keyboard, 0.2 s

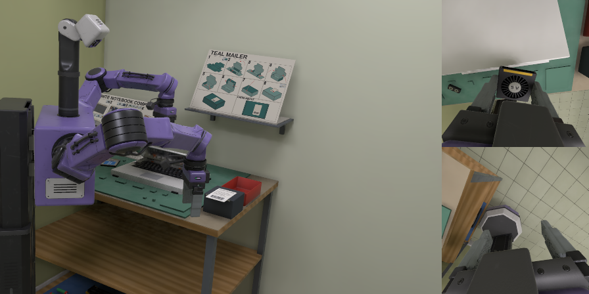R -39 529 1254, 0 100 0, 30 0 -95, 94. L -193 439 1746, 0 100 1, 70 1 -71, 63. Base. Camera 1486, 3 26 97, 100 -10 0

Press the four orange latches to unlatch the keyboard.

L> a2 f21 s42 e11 x10
